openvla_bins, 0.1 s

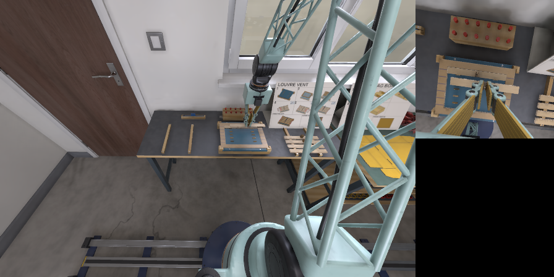R 251 -100 857, 2 64 77, 100 -1 -2, 10. Base. Head 0 50. Camera 707, 0 -64 -77

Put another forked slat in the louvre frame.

122 131 133 128 128 128 0 128 128 128 128 128
